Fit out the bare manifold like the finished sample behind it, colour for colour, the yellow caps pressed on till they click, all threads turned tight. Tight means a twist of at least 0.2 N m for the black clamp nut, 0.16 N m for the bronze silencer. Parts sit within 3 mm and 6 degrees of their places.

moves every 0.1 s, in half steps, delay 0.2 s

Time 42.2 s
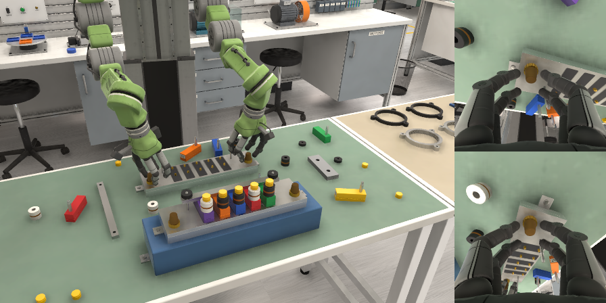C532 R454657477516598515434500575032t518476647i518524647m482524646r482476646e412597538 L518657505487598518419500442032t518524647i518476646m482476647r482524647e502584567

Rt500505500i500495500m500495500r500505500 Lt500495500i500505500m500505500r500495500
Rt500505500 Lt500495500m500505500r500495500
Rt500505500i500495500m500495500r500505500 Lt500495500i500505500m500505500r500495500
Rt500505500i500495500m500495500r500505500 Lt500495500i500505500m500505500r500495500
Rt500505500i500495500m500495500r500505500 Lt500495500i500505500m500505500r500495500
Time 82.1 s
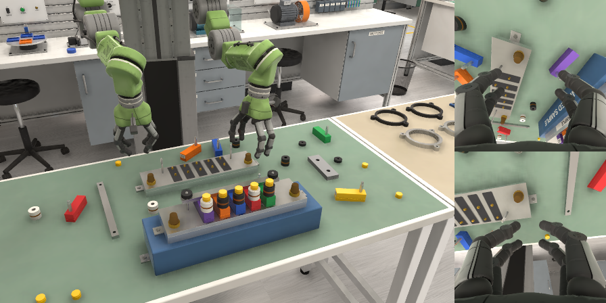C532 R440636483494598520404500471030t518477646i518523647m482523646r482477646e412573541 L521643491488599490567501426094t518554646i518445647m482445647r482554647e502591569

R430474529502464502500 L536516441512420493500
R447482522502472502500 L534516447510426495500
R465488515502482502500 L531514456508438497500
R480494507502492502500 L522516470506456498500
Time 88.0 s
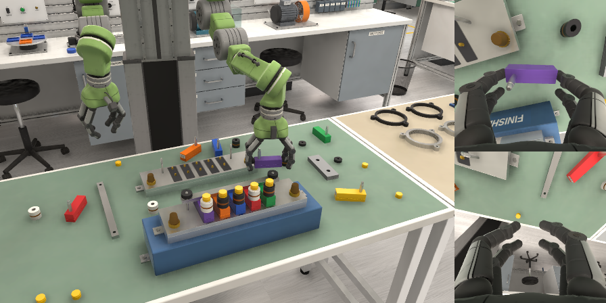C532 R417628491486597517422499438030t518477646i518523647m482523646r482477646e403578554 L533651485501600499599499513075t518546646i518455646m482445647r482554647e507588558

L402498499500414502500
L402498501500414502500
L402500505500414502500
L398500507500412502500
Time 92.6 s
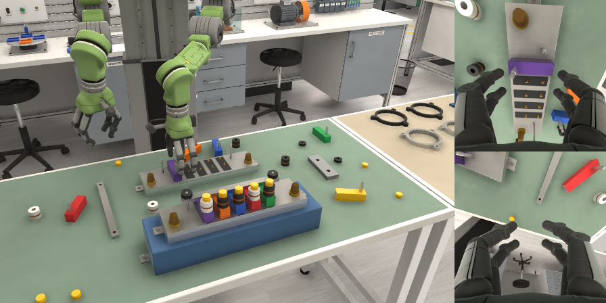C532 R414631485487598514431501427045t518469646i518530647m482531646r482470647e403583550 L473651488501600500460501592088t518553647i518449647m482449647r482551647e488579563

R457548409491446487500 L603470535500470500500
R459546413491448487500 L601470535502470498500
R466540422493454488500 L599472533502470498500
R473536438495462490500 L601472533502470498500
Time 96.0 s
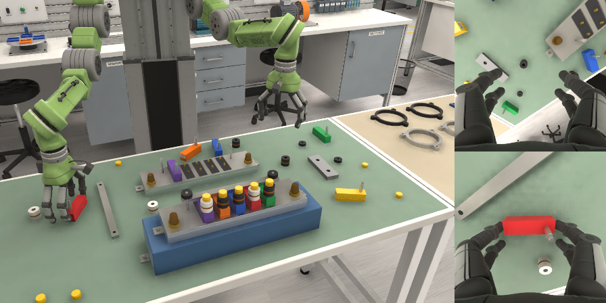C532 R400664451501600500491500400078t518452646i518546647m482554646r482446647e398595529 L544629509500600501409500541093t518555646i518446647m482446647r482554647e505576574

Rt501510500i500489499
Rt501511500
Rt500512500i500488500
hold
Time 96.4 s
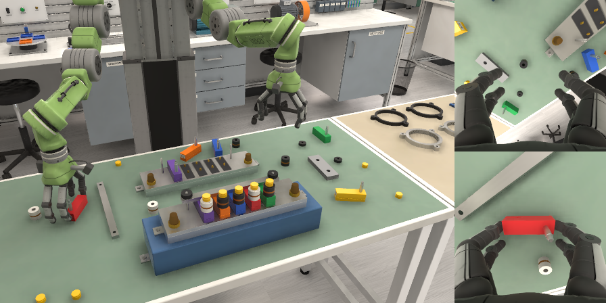C532 R400664451501600500491500400075t519452646i518544646m482554646r482446647e398595528 L544629509500600501409500541093t518555646i518446647m482446647r482554647e505576574

hold
R500484502
R500466502
R502436502500498500500
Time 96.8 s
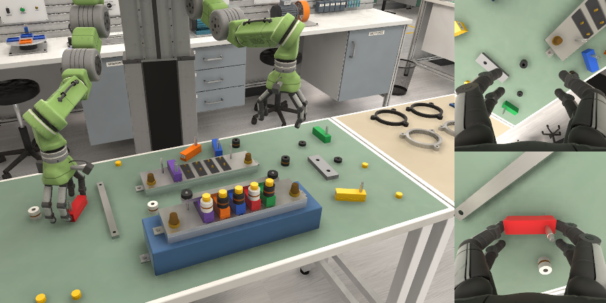C532 R400664451501600500491500400075t519454647i518546647m482554646r482446647e398595528 L544629509500600501409500541093t518555646i518446647m482446647r482554647e505576574

R509416507
R536422519500494500500
R563442533500490500500
R581464544502488500500
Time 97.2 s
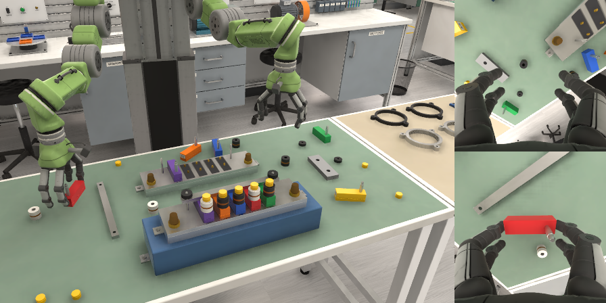C532 R401650452500600499492499400075t519454647i518546647m482554646r482446647e398592529 L544629509500600501409500541093t518555646i518446647m482446647r482554647e505576574

R592482547502486500500
R594492547502486500500
R594492547502486500500
R592492547500486498500
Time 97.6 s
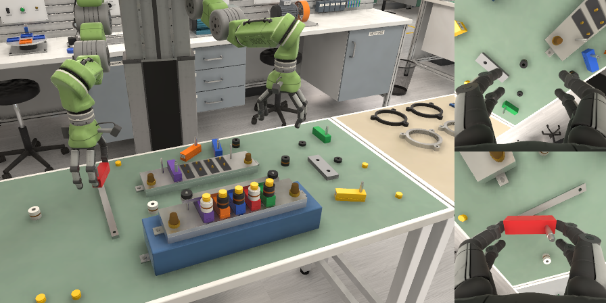C532 R417644460500600499500499400075t519454647i518546647m482554646r482446647e404591536 L544629509500600501409500541093t518555646i518446647m482446647r482554647e505576574

R592492547500486498500
R592492547502486498500
R592490547502486500500
R592490547500486500500
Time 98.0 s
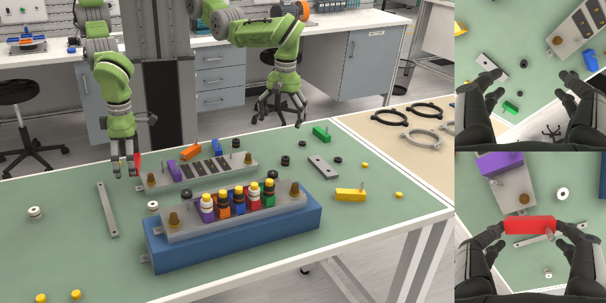C532 R440642471500600499512499401075t519454647i518546647m482554646r482446647e410591541 L544629509500600501409500541093t518555646i518446647m482446647r482554647e505576574

R592490545500486498500
R590492546502486498500
R592490547502486498500
R592490547500486498500
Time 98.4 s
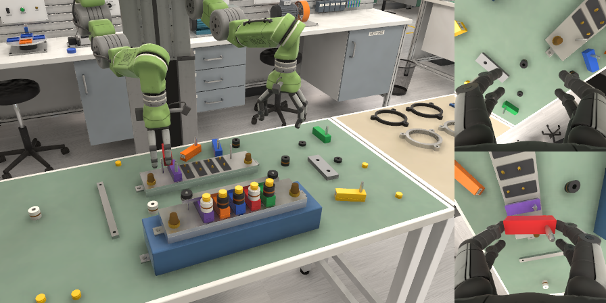C532 R461640481500600500523500403075t519454647i518546647m482554646r482446647e416589544 L544629509500600501409500541093t518555646i518446647m482446647r482554647e505576574

R590494546500486498500
R581512542500488498500
R569532537500490498500
R540552523500492498500
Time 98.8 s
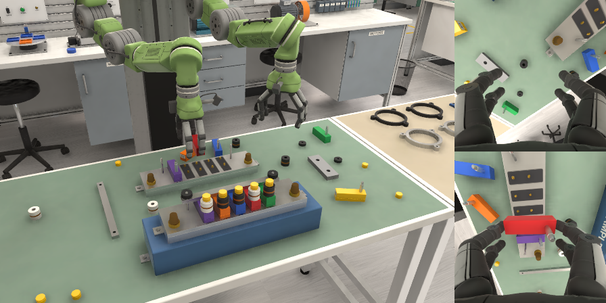C532 R478639489500600500532500405075t519454647i518546647m482554646r482446647e425586545 L544629509500600501409500541093t518555646i518446647m482446647r482554647e505576574

R513560509
R498548500
R494528498
R494512500
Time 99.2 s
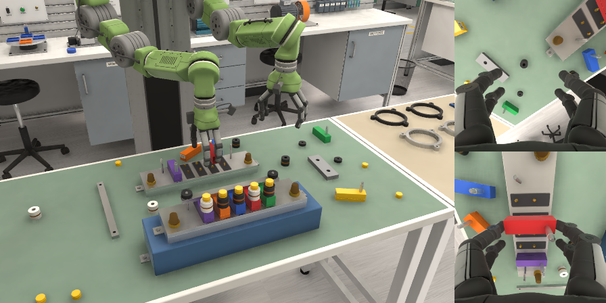C532 R489651495500600500537500407075t519454647i518546647m482554646r482446647e430588545 L545629509500600501409500541093t518555646i518446647m482446647r482554647e505576574

R496504502
R498500502
Re504518496
Re504518496
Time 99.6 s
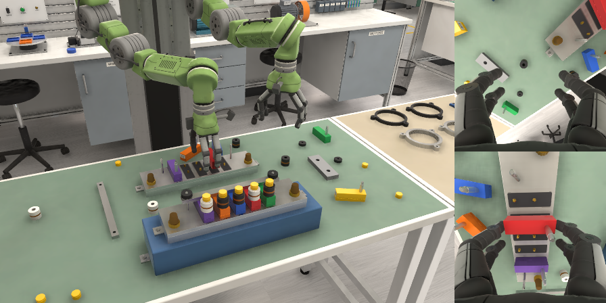C532 R488654494500600500537500407075t519454647i518546647m482554646r482446647e430590545 L544629509500600501409500541093t518555646i518446647m482446647r482554647e505576574

Re504514496
Re504510496
Re504508496
Re504508496
Re504508496
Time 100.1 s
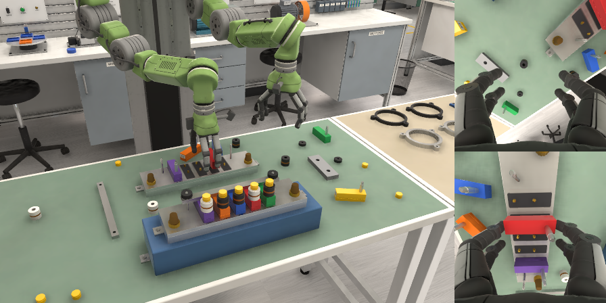C532 R489654494500600500537500407075t519454647i518546647m482554646r482446647e430591545 L544629509500600501409500541093t518555646i518446647m482446647r482554647e505576574

hold
R498500500500500502500
R496502500500500504500
R496504502
R498506502
R498506502
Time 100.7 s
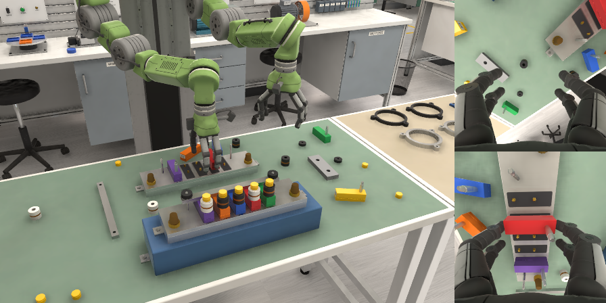C532 R488654494499600500537500407075t519454647i518546647m482554646r482446647e430591545 L544629509500600501409500541093t518555646i518446647m482446647r482554647e505576574

R498506502
R498506502
R498504502
R498504502
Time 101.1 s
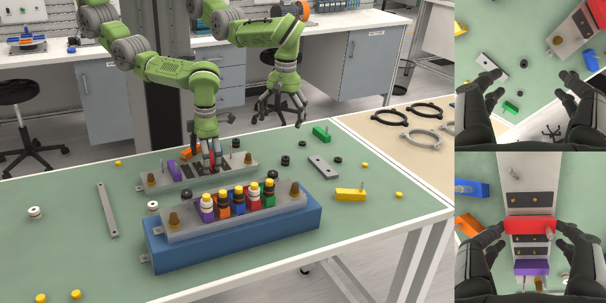C532 R488656494498600500537501407075t519454647i518546647m482554646r482446647e431591545 L544629509500600501409500541093t518555646i518446647m482446647r482554647e505576574

R498506502
hold
hold
R498502500
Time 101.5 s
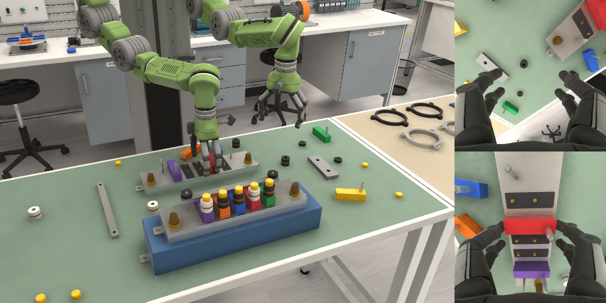C532 R488657494498600500537501407075t519454647i518546647m482554646r482446647e431591545 L544629509500600501409500541093t518555646i518446647m482446647r482554647e505576574

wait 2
Rt500490500i500509500
Rt500486499i500513499
Rt500483498i500513499
R498498502t500489499i500509499
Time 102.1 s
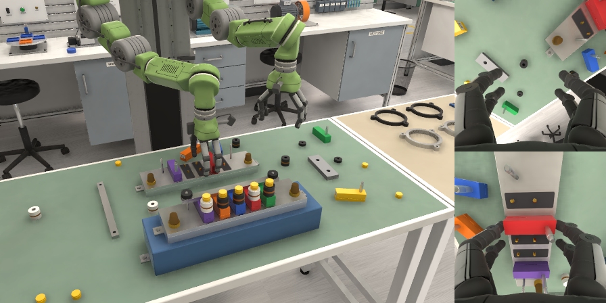C532 R488657494499600500537500407077t519453647i518546647m482554646r482446647e431591545 L544629509500600501409500541093t518555646i518446647m482446647r482554647e505576574

Rt500499500i500501500
Rt500504501i500497500
hold
Ri500497500
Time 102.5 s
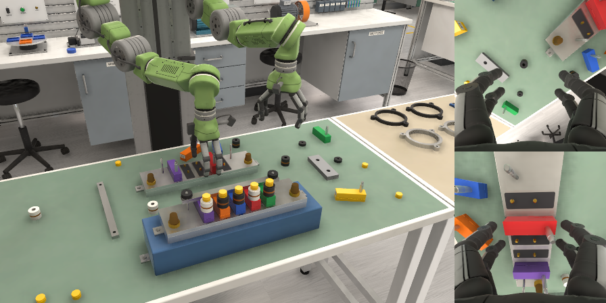C532 R488658494499600500537501407103t519439646i518558646m482554646r482446647e431591545 L544629509500600501409500541093t518555646i518446647m482446647r482554647e505576574

hold
Rt499501500
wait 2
R496484502t500503500 L494500500498512500500
R496466500 L490502499498530500500
R488444499500502500500 L486506497500550498500
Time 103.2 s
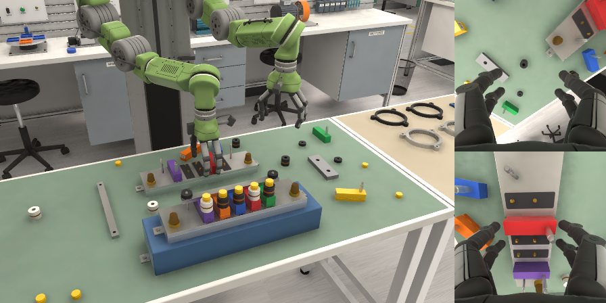C532 R488658494499600500537501407096t518443646i518555646m482554646r482446647e431591545 L544629509500600501409500541093t518555646i518446647m482446647r482554647e505576574

R472430496500506500500 L482508495500568498500
R443440488500514500500 L477508494500580500500
R417460484500522500500 L473510492500584500500
R404470481500524502500 L471510490500584500500
